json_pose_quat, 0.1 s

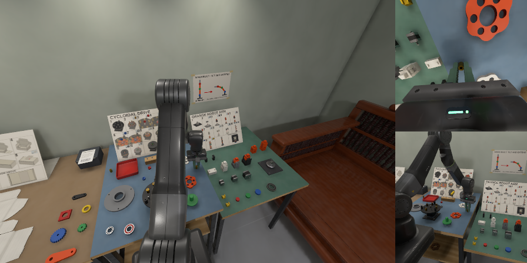R 516 -236 19, 0 1 -100, 17 98 1, 13. Base. Camera -85 -31 740, 76 -27 -58, -33 -94 0
{"arm": {"position": [0.516, -0.236, 0.019], "rotation": [0.000, -0.087, -0.996, -0.004], "gripper": 0.013}, "base": [0.000, 0.000, 0.000]}

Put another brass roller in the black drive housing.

{"arm": {"position": [0.515, -0.235, 0.026], "gripper": 0.000}}
